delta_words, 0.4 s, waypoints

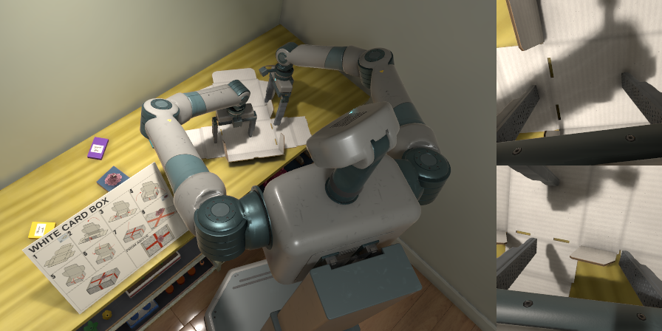R 207 1319 1015, -10 97 -23, -22 20 96, 128. L 54 1352 906, 0 100 0, 97 0 25, 128. Base. Camera 1367, 7 86 50, 100 -8 0

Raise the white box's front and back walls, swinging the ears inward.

R right 9 up 42 near 35 tipnear 1 L left 1 down 11 tipleft 2 open 1 B500500500
